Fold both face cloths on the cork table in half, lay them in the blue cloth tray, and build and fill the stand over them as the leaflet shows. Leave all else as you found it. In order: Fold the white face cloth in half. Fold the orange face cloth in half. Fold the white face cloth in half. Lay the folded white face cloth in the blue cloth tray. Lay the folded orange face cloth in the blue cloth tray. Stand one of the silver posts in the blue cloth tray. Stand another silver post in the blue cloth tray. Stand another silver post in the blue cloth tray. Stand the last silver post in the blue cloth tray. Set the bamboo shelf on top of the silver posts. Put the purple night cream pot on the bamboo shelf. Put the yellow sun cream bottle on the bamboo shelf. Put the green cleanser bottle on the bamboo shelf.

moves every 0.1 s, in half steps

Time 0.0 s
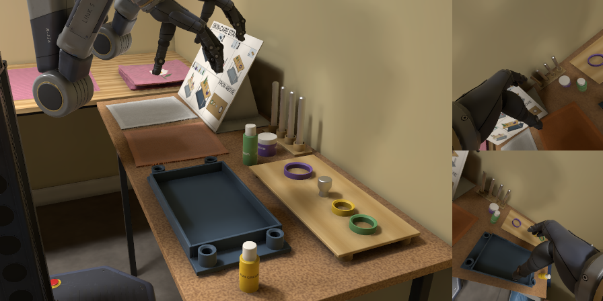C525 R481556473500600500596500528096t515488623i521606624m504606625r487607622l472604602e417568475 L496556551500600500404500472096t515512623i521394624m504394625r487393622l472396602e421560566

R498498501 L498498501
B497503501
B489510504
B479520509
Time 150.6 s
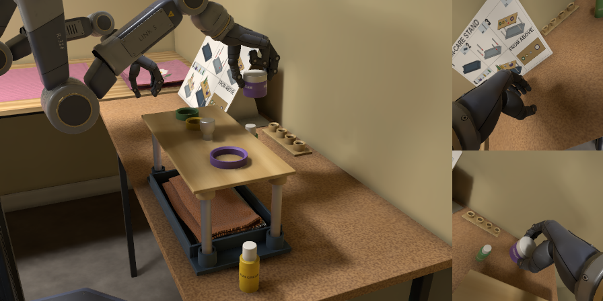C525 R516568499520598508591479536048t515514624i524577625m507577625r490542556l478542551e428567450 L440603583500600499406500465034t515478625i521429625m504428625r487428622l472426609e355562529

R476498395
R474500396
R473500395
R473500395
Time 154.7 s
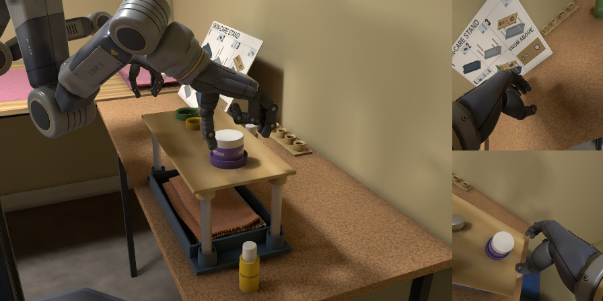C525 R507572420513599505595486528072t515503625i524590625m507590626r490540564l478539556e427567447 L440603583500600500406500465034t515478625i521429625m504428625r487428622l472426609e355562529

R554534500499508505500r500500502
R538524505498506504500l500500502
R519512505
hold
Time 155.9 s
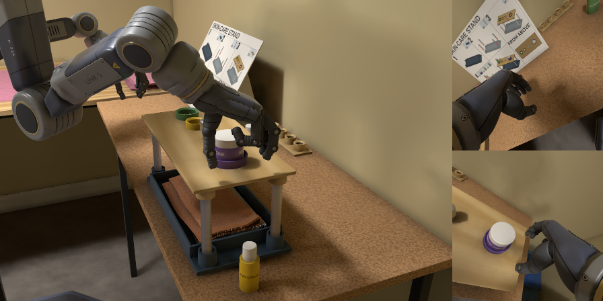C525 R502578416510599503596490524072t515503625i524590625m507590626r490540566l479539559e417567442 L426603579500600500407500464034t515478625i521429625m504428625r487428622l472426609e340562524

B470502501
B487501501
hold
hold
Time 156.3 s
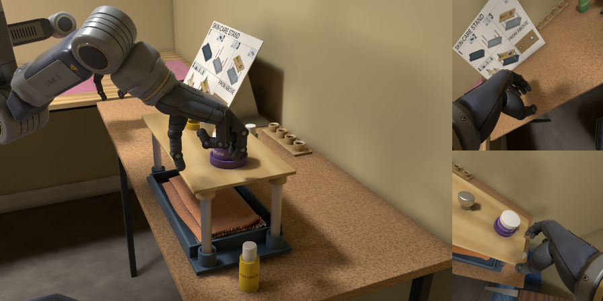C525 R494577414510599504596489525072t515503625i524590625m507590626r490540566l479539559e410567439 L418602576500600500407500464034t515478625i521429625m504428625r487428622l472426609e333562523

hold
hold
hold
hold
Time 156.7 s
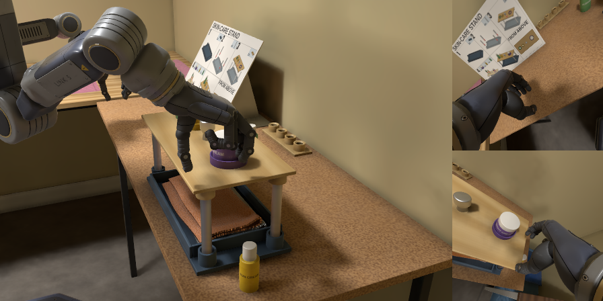C525 R495578414510599503596489525072t515503625i524590625m507590626r490540566l479539559e410567439 L419603576500600500407500464034t515478625i521429625m504428625r487428622l472426609e333562522

hold
hold
hold
R514498484499504503500t500503500i500496500m500496500
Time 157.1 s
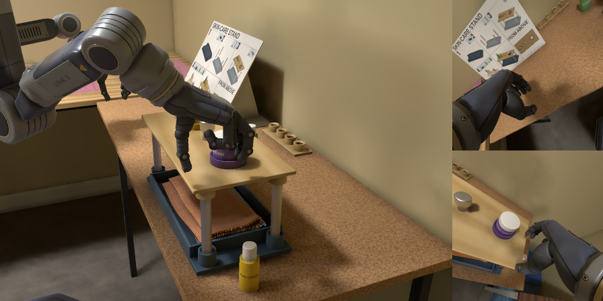C525 R495578414510599503596490525072t515503625i524590625m507590626r490540566l479539559e410567439 L419603577500600500407500464034t515478625i521429625m504428625r487428622l472426609e333562523

R529500466499510505500t500504500i500495500m500495500
R543512455496514509500i500495500
R551528450497514511500t500504500i500497500m500497500
R544552457498512508500t500502500i500499500
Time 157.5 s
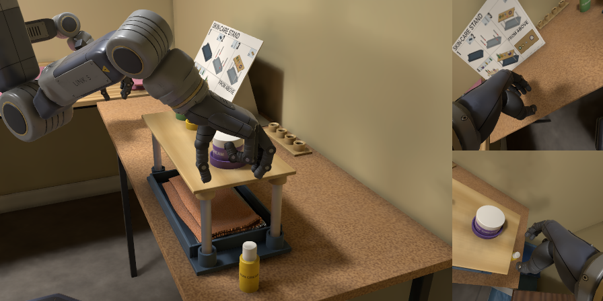C525 R504581406503600501599496516064t515507625i524585625m507586626r490540566l479539559e420564436 L419603576500600500407500464034t515478625i521429625m504428625r487428622l472426609e333562523

R530572468497508507500t500507500i500497500m500496499r500500499l500500499
R515576482497506502500t500501500i500499500m500499500r499500500l500499500
R506568491t500506500i500496500m500496499r500500499l500500499
R501554497500502500500t500498500i500501500m500501500r500500501l500500501
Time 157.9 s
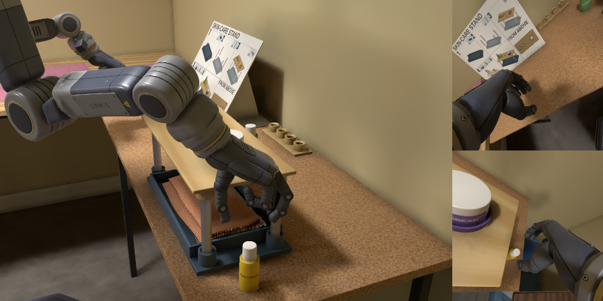C525 R509597401500600500599500512057t515511625i524583625m507583625r490540566l479539559e421564436 L419603576500600500407500464034t515478625i521429625m504428625r487428622l472426609e333562522

R499538498
R500518500
hold
R498498501
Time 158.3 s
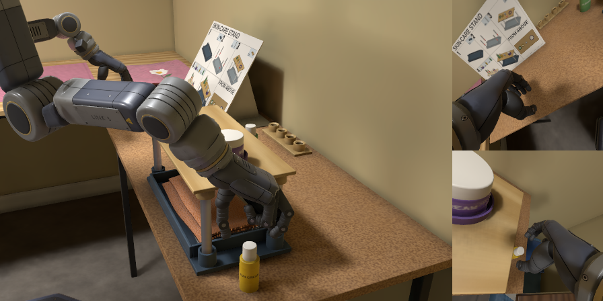C525 R509602400500600500599500511060t515509625i524584625m507584625r490540566l479539560e421564436 L419603576500600500407500464034t515478625i521429625m504428625r487428622l472426609e333562522

hold
R497502499t500504500i500496500m500496500
R497518499i500495500m500495500
R498536501t500504500i500495500
R498546501t500504500i500496500m500496500
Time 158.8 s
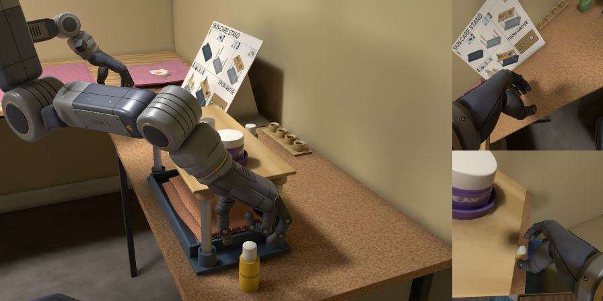C525 R509606400500600500599500511052t515513625i524580625m507580625r490540566l479539560e420564436 L419603576500600500407500464034t515478625i521429625m504428625r487428622l472426609e333562522

R497550499t500501500i500499500m500499500
R497544499t500506500i500497500m500497500r500500499l500500499
R497534499t500501500i500499500m500499500
R499518498t500506499i500496499m500497499
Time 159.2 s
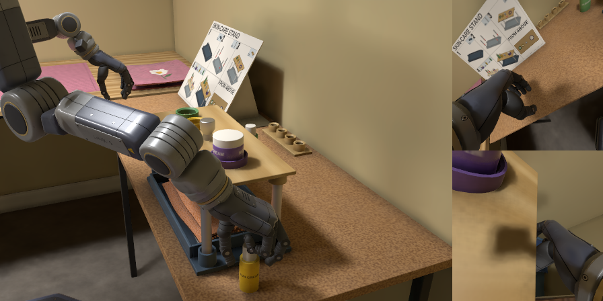C525 R509616400500600500599500511045t515517625i524577625m507577625r490540566l479539559e420564436 L419603576500600500407500464034t515478625i521429625m504428625r487428622l472426609e333562522

R498506501t500499500i500501500m500501500
R498498501t500499500i500501500r500500501l500500501
hold
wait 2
Rt500505500i500495500m500495500
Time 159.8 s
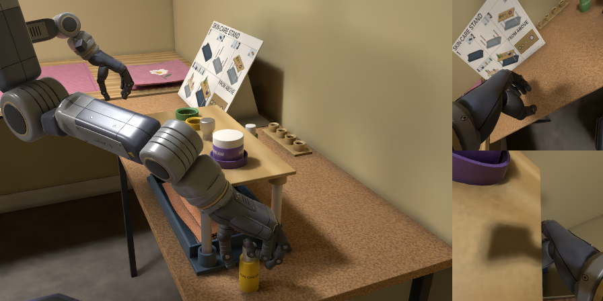C525 R509617400500600500599500511046t515516625i524577625m507578625r490540566l478539560e419564436 L419603576500600500407500464034t515478625i521429625m504428625r487428622l472426609e333562522

hold
Rt500505500i500495500
Rt500505500i500495500m500495500
Rt500504500i500495500m500495500
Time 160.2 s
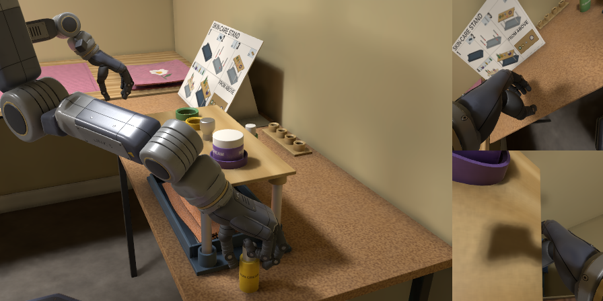C525 R509617400500600500599500511035t515522625i524571625m507572625r490540566l478539560e419564436 L419603576500600500407500464034t515478625i521429625m504428625r487428622l472426609e333562522

Rt500504500i500495500
Rt500505500i500495500m500495500
Rt500505500i500495500m500495500
Rt500501500i500499500m499500500
Rt500507498i500498499m500499499r500500499l501500499
